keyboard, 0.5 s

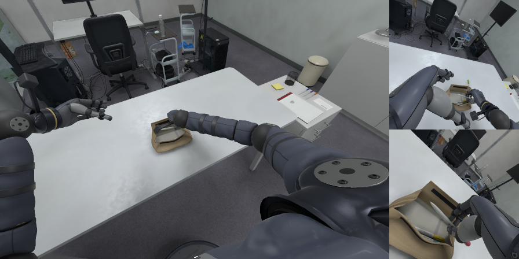R -101 650 569, 3 98 17, -44 -14 89, 5, tips 15 35 124, 21 58 125, 4 53 126, -13 50 121, -27 53 109. L -295 383 405, 80 48 35, 51 -24 -83, 96, tips 15 12 123, 21 -106 124, 4 -106 125, -13 -107 122, -28 -104 102. Camera 748, 0 76 64, 100 0 0

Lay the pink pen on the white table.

R> d43 w27 i7 e8 j11 x5
